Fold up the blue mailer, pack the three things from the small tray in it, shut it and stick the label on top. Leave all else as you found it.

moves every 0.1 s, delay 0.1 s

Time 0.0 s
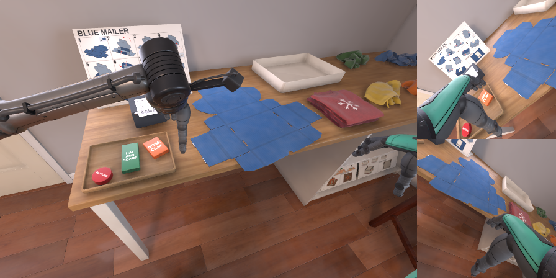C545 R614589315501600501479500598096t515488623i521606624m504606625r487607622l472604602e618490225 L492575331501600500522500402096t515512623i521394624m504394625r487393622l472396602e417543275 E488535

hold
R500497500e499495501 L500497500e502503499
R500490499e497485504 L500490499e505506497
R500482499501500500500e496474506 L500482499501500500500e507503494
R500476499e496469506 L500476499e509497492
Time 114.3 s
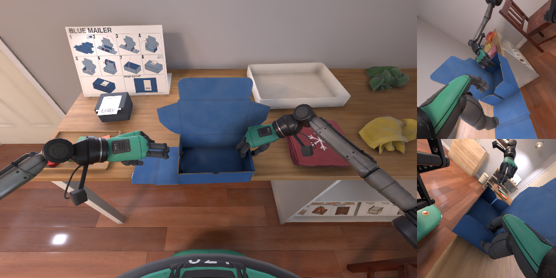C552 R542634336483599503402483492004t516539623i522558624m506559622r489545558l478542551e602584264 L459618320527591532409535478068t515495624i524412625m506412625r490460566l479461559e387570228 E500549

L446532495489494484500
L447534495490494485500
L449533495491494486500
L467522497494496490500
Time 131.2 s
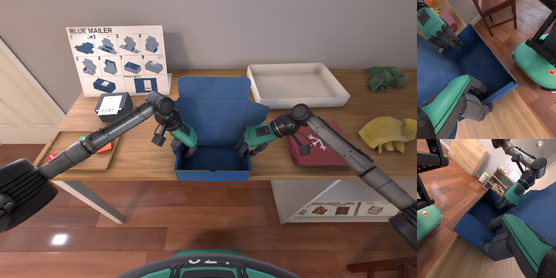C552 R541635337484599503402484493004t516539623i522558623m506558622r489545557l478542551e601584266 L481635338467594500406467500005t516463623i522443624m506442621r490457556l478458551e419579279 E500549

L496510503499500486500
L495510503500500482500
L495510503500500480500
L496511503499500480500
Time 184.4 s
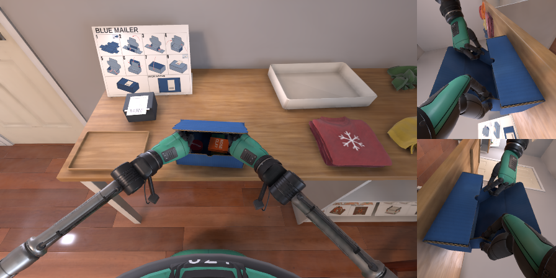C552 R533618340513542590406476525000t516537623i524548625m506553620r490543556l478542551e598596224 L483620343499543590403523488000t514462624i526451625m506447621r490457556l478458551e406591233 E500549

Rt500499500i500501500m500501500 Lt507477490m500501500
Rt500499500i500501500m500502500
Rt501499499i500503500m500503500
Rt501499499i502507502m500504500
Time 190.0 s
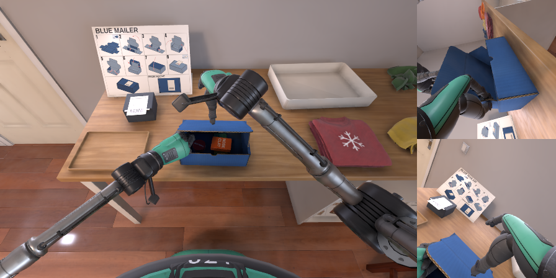C552 R506585348490594533475465590096t515488623i523604625m505606625r490538581l480537566e582589272 L483621343499543590403522488000t514461623i523450625m505445621r490457556l478458551e406591234 E500549

Rr496567540l492559540
Rr499552518l492563518
Rr502526501l496541499
Rr502510498l500517494
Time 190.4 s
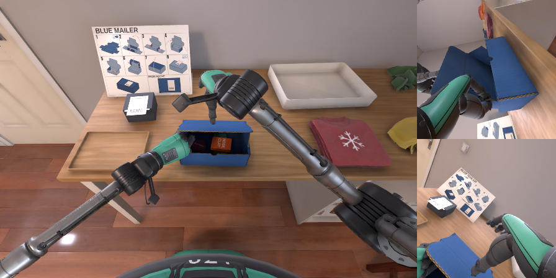C552 R506585348490594533475465590096t515488623i522604625m504606625r487601623l472598605e582589272 L483621343499543590403522488000t514461623i521450625m506445621r490457556l478458551e406591234 E500549

R500500500
R500503498l500504498
R499506495
R499507494
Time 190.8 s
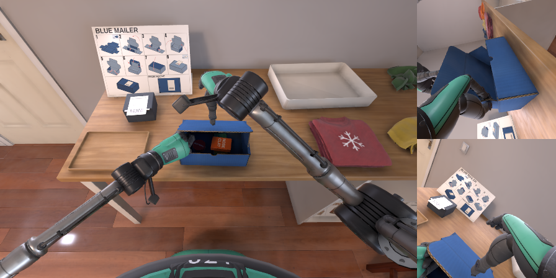C552 R506587347490594533475465590096t515488623i522604625m504606625r488607621l472604602e582590271 L483621343499543590403522488000t514461623i521450625m506445621r490457556l478458551e406591234 E500549

R499505495
R500503497
hold
hold
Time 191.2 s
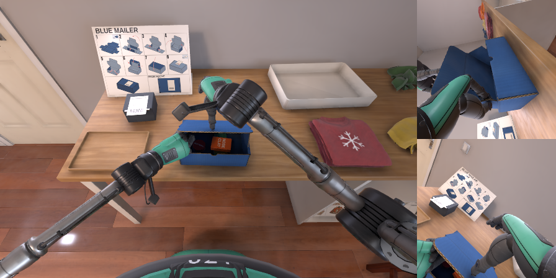C552 R506588345490594533475465590096t515488623i522604625m504606625r488607621l472605602e583590270 L483621343499543590403522488000t514461623i521450626m506445621r490457556l478458551e406591234 E500549

hold
Lt506490497i499509497m500503499
Rt500499500 Lt501500500i500499500m500501500
Lt500501500m500499500
Lt500501500i500497501m500498500
Lt501501500i500496501m500497500
Rt500498499 Lt501502499m500497500
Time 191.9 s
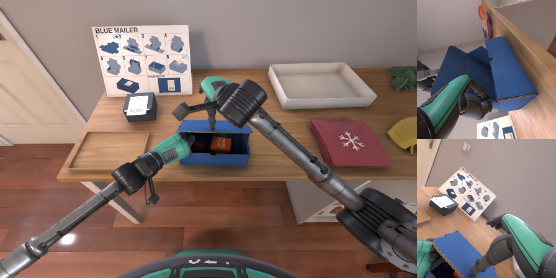C552 R506588345490594533475465590096t515488623i522604625m504606625r488607621l472605602e583590270 L483621343499544590403522488002t513463624i522449626m506443621r490457556l478458551e406591233 E500549

L500499500t501509500i499487499m500489502r500501504l501502502
R500500500 Lt501514500i501477498m500482503r500501503l500501503
Lt501513501i501477497m500483503r500502507l501502506
Li502487499m500491502r500501504l500500504
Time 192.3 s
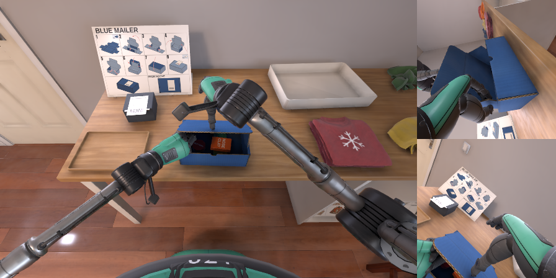C552 R506588345490594533475465590096t515488623i522604625m504606625r488607621l472605602e583590270 L483621343499543590403522488026t515473624i521434625m506430623r490458559l478459553e406591233 E500549

Li502497500m500498501l500501502
Li501502501m500502501r500500502l500500502
Lt500501500m500503501r500500502
hold
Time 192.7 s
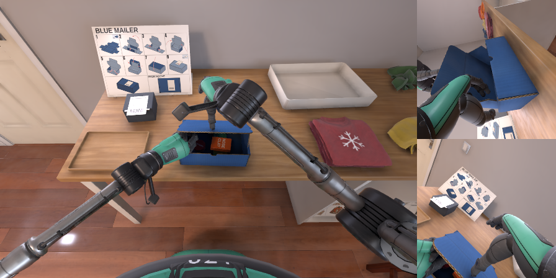C552 R506588345490594533475465590096t515488623i522604625m504606625r488607621l472605602e583590270 L483621343499543590403522488037t515479624i523427625m506426625r490459563l478460558e406591233 E500549

Lr500500502l500500502
Rt501500499 L500499500
Rt501499499 L499497495r500500502
Rt500498499 L498493486499500501500l501501501
Rt500497499 L496490480498500502500
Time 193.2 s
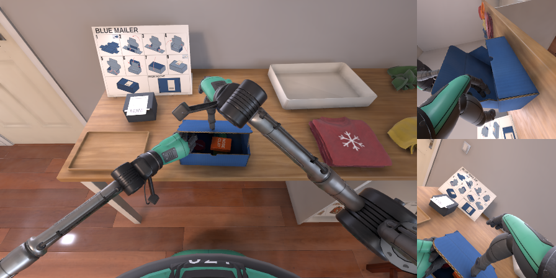C552 R506588345490594533475465590096t516487622i522604625m504606625r488607621l472605602e583590270 L483620341499544590403522488037t515479624i523427625m506427626r490459566l478460559e405590231 E500549

L494488477497500503500
L487487483492502504500
Rt499498499 L477487493484505505500
L469488502479507507500
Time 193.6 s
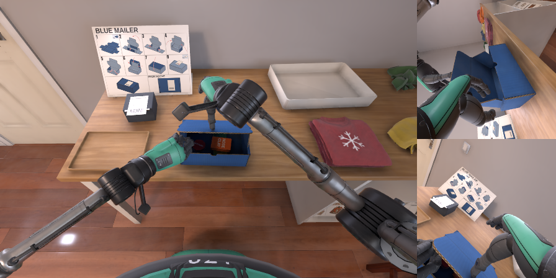C552 R506588345490594533475465590096t515486622i522604625m504606625r488607621l472605602e583590270 L479615333499552586402516489037t515479624i523427625m506427626r490459566l479461560e392578235 E500549

Rt499498499 L466490506478506507500e466432538
L467490507479504506500
L478492504485503504500
L490494501
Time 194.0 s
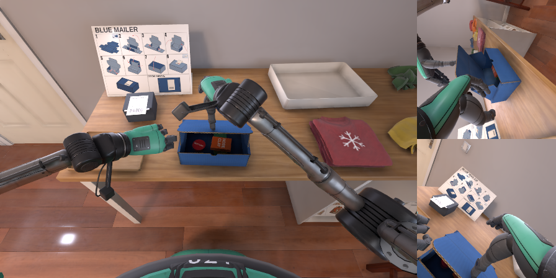C552 R506588345490594533475466591096t515485621i522604625m504606625r488607621l472605602e583590270 L466611334499574567400504494037t515479624i523427625m506427626r490459566l479461560e383555245 E500549

L498499500498501500500
hold
hold
R501501500 L500499504498500500500t500501500i500499500
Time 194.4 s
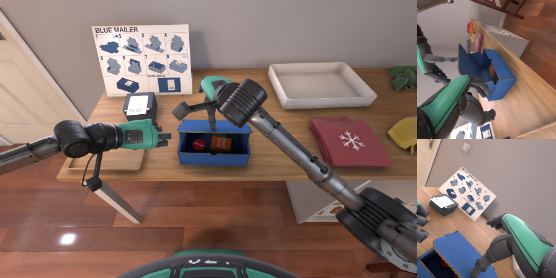C552 R506588345490594533475465590096t514485621i522604625m504606625r488607621l472605602e583590270 L465611334500577564400503496037t515479624i523427625m506427626r490459566l479461560e382554246 E500549

R504507499497501499500 L497495522489499501500t500507500i500494500m500494499
R507514497495502498500 L496490541479498501500t500512500i500488500m500488499
R507518496494503498500t500499499 L498487551474499500500t500516500i500484500m500484500
R504519495494503499500 L502488552473500500500t500513500i500487500m500487500
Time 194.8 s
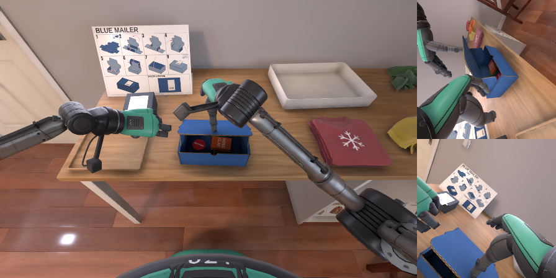C552 R508592344493595529476470593096t515485621i522604625m504606625r488607621l472605602e583591269 L463609345499588547400502494053t515487624i523419625m506419625r490459566l479461560e391561261 E500549

R501519493494504499500e499502497 L512492549476499500500
R500518492495504499500 L524498545481498500500
R500518493495504499500t501499500 L535504538487498500500
R500519494495504499500 L541509531492498500500
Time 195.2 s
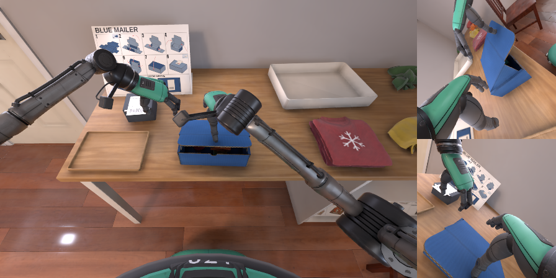C552 R509600341496598521481479596096t514484620i522604625m504606625r488607621l472605602e582592267 L471606364500599516400501494073t515497624i523409625m506409625r490459566l479461560e414562285 E500549

R500519494495504499500 L543512528495498501500
R500519494495504499500 L542514527497497501500
R500519495495504500500 L535520521498497501500
R500520496495504500500t502500500 L526526513499498500500
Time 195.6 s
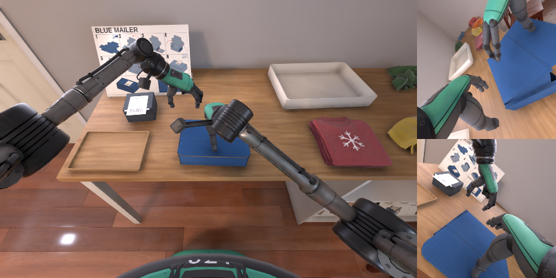C552 R509609338498599513487487598096t514484620i522604625m504606625r488607621l472605602e580594265 L490611376500600507400500491073t515497624i523409625m506409625r490459566l479461560e438559297 E500549

R499520497495504499500 L516530506500498500500
R499520497495503499500 L509532500
R499520498496503499500t502500500 L505528497501500501500
R500519499496504500500 L503523495501501501500
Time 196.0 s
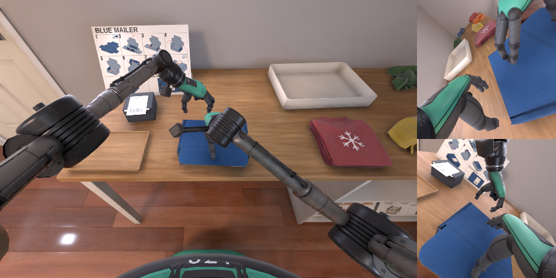C552 R509617337499600505492495600096t514484620i522604625m504606625r488607621l472605602e578596264 L497624377500600505401500490073t515497624i523409625m506409625r490459566l479461560e449560297 E500549

R500511499 L501516494501503500500
R500504500499501500500 L500511493500504500500
L499505495
hold
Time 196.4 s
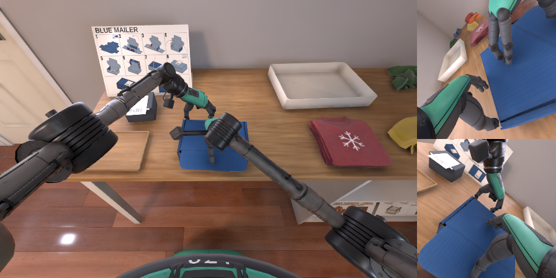C552 R509621337500600502495498600096t515483620i522604625m504606625r488607621l472605602e577596263 L497630375499600506400500494073t515497624i523409625m506409625r490459566l479461560e449563296 E500549

hold
hold
R501504496506502500500
R501507493513504500500
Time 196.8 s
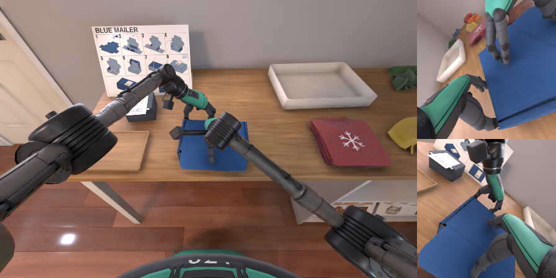C552 R509621337499600503495497600096t515483620i522604625m504606625r488607621l472605602e578597262 L497630375499600506400500494073t515497624i523409625m506409625r490459566l479461560e449563296 E500549

R500508494516504501500
R500507498515502501500
R500505503513501500500e508501492
R500504506512501500500
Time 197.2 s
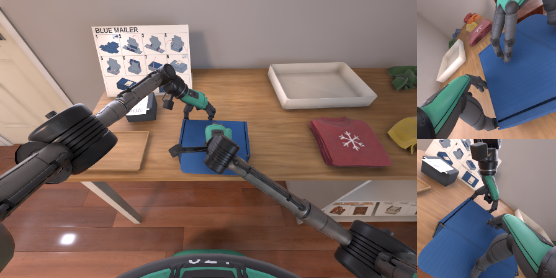C552 R509624336499597524500476597096t515481619i522604625m504606625r488607621l472605602e581598256 L497630375499600506400500494073t515497624i523409625m506409625r490459566l479461560e449563297 E500549

R500504508510500500500t501504502
R500505508508500500500
hold
R501503501
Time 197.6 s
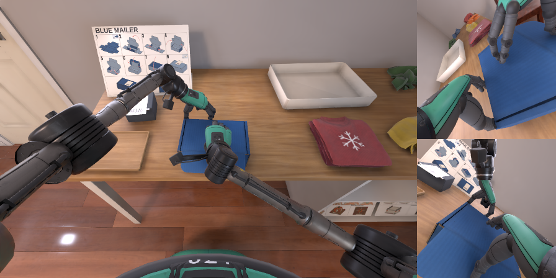C552 R509625339499594534500466594096t514478617i522604625m504606625r488607621l472605602e582598255 L497630375499600506400500494073t514497624i523409625m506409625r490459566l479461560e449563297 E500549

R501501493503500500500
R500500485 Lt501499500
R499499479503501500500
R499498478t502502501 Lt501500500
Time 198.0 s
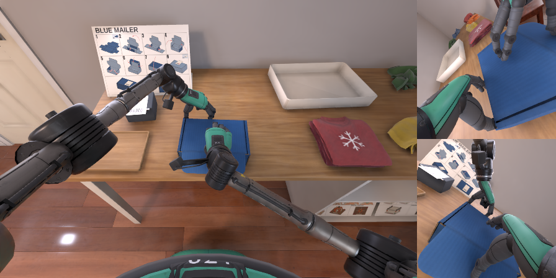C552 R509624334499593536500464593096t514483620i522604625m504606625r488607621l472605602e584599251 L497630375499600506400500494073t515497624i523409625m506409625r490459566l479461560e449563296 E500549

R499495478502500500500 L500500500
R499492479502500499500e506500492
R500488482e504500495
R500485487501500500500t500502502e502500497
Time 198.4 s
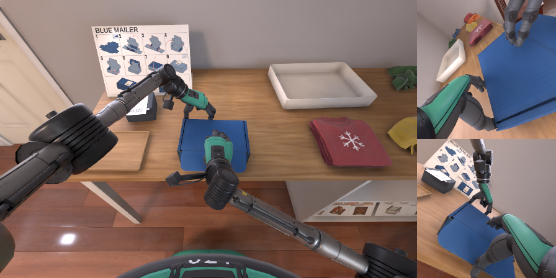C552 R509622325500592539500461592096t516484620i522604625m504606625r488607621l472605602e586600248 L497630375499600506400500494073t515497624i523409625m506409625r490459566l479461560e450563296 E500549

R500484492t499503503
R500484496
R500490498
hold
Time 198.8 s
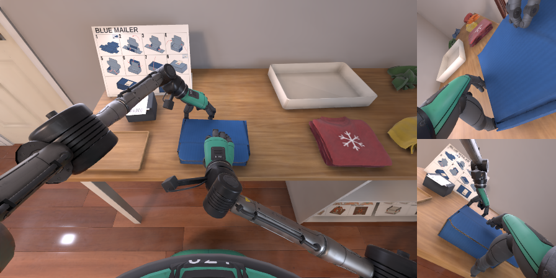C552 R509615322499592540500460592096t515488623i522604625m504606625r488607621l472605602e585600247 L497630375499600506400500494073t515497624i523409625m506409625r490459566l479461560e449563296 E500549

hold
R501494508501500500500
R502488515502500500500
R502491516
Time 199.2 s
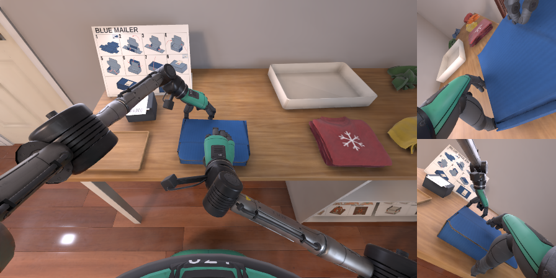C552 R509613324499591540500460591096t515488623i522604625m504606625r488607621l472605602e585599249 L497630375499600506400500494073t515497624i523409625m506409625r490459566l479461560e449563297 E500549

R501497514
R501500513
R500501512
R500502512t500502501
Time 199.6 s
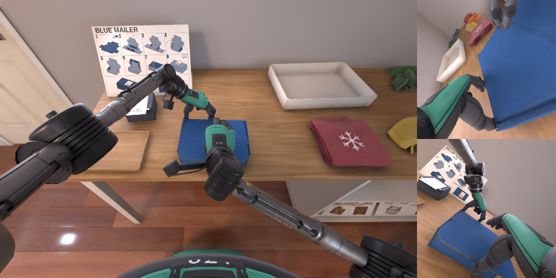C552 R510612330499591541500459591096t515485622i522604625m504606625r488607621l472605602e584599252 L497630375499600506400500494073t514497624i523409625m506409625r490459566l479461560e449563297 E500549

R501503513t501505502e500497508 Lt501500500i501500500
R501504514t502509504
R501503514t502514506 Lt503500500
R501502510t503518507
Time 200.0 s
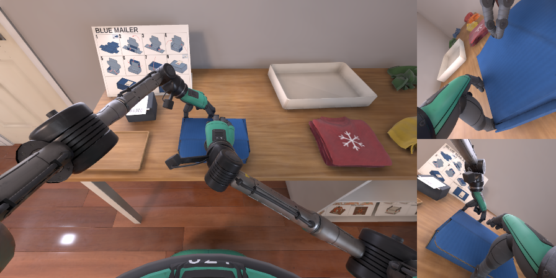C552 R510613334499592540500460592096t513477618i522604625m504606625r488607621l472605602e584598255 L497630375499600506400499493073t512497624i521410625m506409625r490459566l479461560e450562297 E500549

R501501506t503519507
Rt503520507 Lt505499501i504499500
Rt503517505 Li504498500
Rt503514504 Lt505499501i505498500
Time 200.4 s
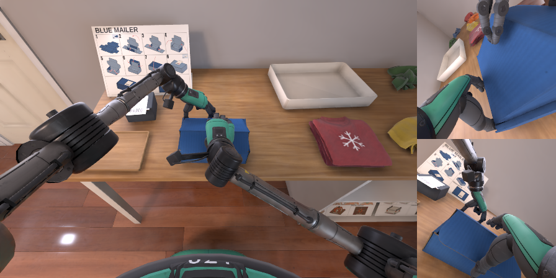C552 R510613336499591540500460591096t515488623i522604625m504606625r488607621l472605602e584598255 L497630375499600506400499493073t514498624i522410625m506409625r490459566l479461560e450562297 E500549

hold
Rt502507502
Rt501505501
Rt501503501 Lt501499500i500501500m500501500
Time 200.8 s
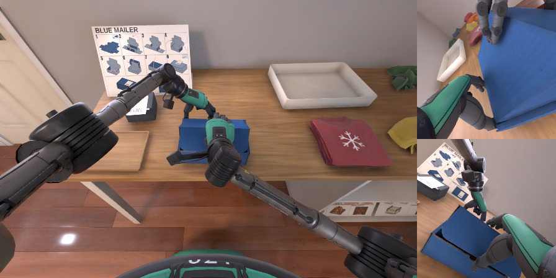C552 R510613336499591541500459591096t516494625i522604625m504606625r488607621l472605602e584598255 L497630375499600506400499494074t516498625i525409625m506409625r490459566l479461560e450562297 E500549

R500501502t501502500 Lt500494500i499504500m500504500r500500499l500499498
R500504508501499500500t501500500 Lt500489500i499506500m500506500r500500497l500500497
R500506513t501500500 Lt500488500l501500497
R501508516501499500500t501500500 Lt501494500i500502500m500501500r500500497l501500497
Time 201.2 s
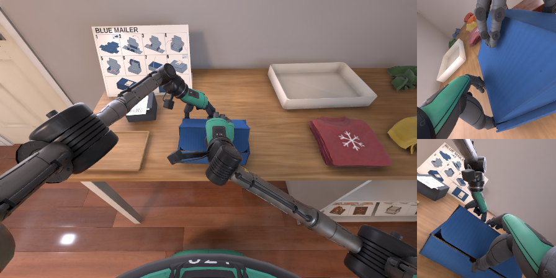C552 R510615339499591541499459591096t516490624i522604625m504606625r488607621l472605602e583598256 L497630375499600506400499494061t515490625i523413625m506414625r490459564l479461558e450562297 E500549

R501507517t500501500 Lt501500500i501500500m500498500r500500497
R501504518 Lt501504500i501498500l500500498
R500502518500500500500 Lt500505500m500497500r500499498l500499498
R500504518 Lt500505500i501498500l500499499
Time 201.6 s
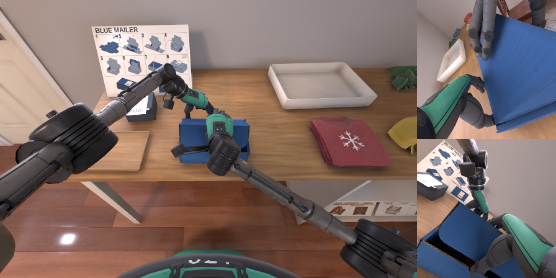C552 R510617346499591541499459591096t516488623i522604625m504606625r488607621l472605602e582597259 L497630375499600506400500494063t515490625i523412625m506412625r491459561l479461555e450562297 E500549

R501505517500500500500 Lt501505500r499500501l500499501
R501503517 Lm500499500l500500502
R500501516t500504501 Lt501503500r500501502
R500500510 Li501498500r500500502l500501502
